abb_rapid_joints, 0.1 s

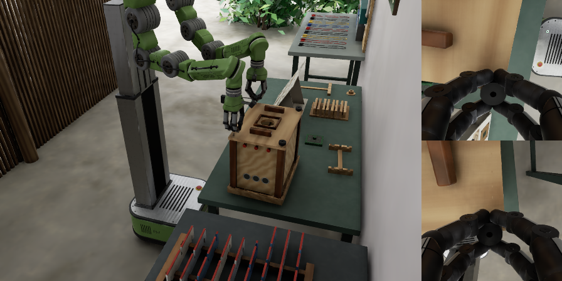R joints 21 0 79 27 131 134 -152, 529 -366 331, 0 1 -100, -14 -99 -1, 0, tips 19 -9 147, 18 5 147, -18 5 147, -18 -10 147. L joints -29 34 15 67 112 157 144, 550 -66 331, 0 0 -100, -100 -5 0, 0, tips 19 9 147, 18 -6 147, -18 -6 147, -18 9 147. Torso joints 835. Base. Camera 890 -1596 1085, -30 79 -54, 94 33 -4
T_ROB_R: MoveAbsJ [20.7,0.4,78.7,26.6,130.8,133.8,-152.2], vmax, fine, tool0;
T_ROB_R: g_MoveTo 0.0;
T_ROB_R: Set_thumb [19.0,-8.7,146.7];
T_ROB_R: Set_index [18.4,5.4,146.7];
T_ROB_R: Set_middle [-18.4,4.8,146.9];
T_ROB_R: Set_ring [-18.4,-9.8,146.6];
T_ROB_L: MoveAbsJ [-29.4,34.1,15.4,66.8,111.7,157.3,144.4], vmax, fine, tool0;
T_ROB_L: g_MoveTo 0.0;
T_ROB_L: Set_thumb [18.9,8.6,146.7];
T_ROB_L: Set_index [18.4,-5.7,146.8];
T_ROB_L: Set_middle [-18.4,-6.4,146.7];
T_ROB_L: Set_ring [-18.4,8.9,146.6];
Set_torso [835.2];
Set_base [0.0,0.0,0.0];

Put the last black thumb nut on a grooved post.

T_ROB_R: MoveAbsJ [20.7,-0.1,79.0,26.9,130.9,133.8,-152.0], vmax, fine, tool0;
T_ROB_R: Set_thumb [18.8,-5.3,145.2];
T_ROB_R: Set_index [18.4,-0.8,144.2];
T_ROB_R: Set_middle [-18.4,-0.7,143.7];
T_ROB_R: Set_ring [-18.4,-3.4,144.1];
T_ROB_L: MoveAbsJ [-29.4,34.2,15.4,66.8,111.8,157.2,144.4], vmax, fine, tool0;
T_ROB_L: Set_thumb [18.6,4.4,144.8];
T_ROB_L: Set_index [18.4,0.5,144.3];
T_ROB_L: Set_middle [-18.4,-1.8,144.9];
T_ROB_L: Set_ring [-18.4,3.6,144.4];
Set_base [0.1,0.0,0.0];
